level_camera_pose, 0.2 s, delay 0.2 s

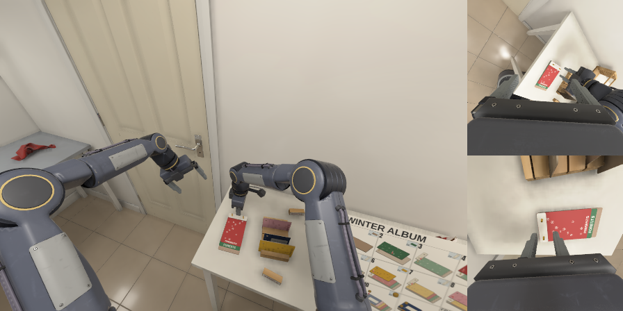R 27 689 498, -1 100 0, -25 0 -97, 32. L -168 532 507, 41 90 11, 87 -43 24, 108. Base. Camera 774, 0 61 79, 100 0 0
R507672374499600500475500403032 L458633377541590511587457524108 B500500500

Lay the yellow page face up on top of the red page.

R523657357500600500478500402026
